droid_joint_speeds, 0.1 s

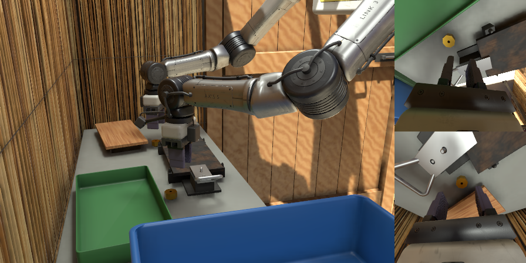R joints 26 34 -32 73 42 -84 40, 521 -373 906, 0 0 -100, 43 90 0, 58. L joints 41 7 -65 70 39 -86 17, 507 5 915, 0 0 -100, -59 -81 0, 28. Torso joints 552. Base. Camera 657 845 1265, -21 -93 -31, -97 23 -2

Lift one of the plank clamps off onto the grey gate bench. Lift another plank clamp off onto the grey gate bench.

[-0.43, -0.04, 0.48, 0.49, -0.26, -0.24, 1.72, 0.38, 0.06, 0.16, -0.35, 0.32, 0.16, 0.02, -1.17, 0.38, 0.000, 0.000, 0.000, 0.00]
